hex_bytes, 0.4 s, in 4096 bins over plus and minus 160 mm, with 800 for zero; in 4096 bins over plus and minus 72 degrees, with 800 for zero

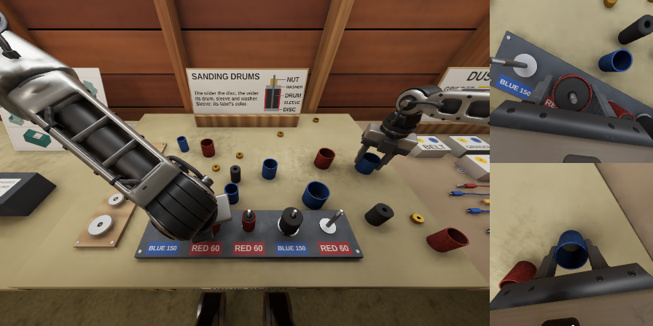R 400 386 363, 0 100 0, 87 0 -50, 50. L -91 372 167, -9 93 35, 97 0 26, 69. Base. Head 0 47. Camera 1259, 0 73 68, 100 0 0

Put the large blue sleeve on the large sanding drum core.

6047116A38008008009177F68008018008008005EE800800800800800
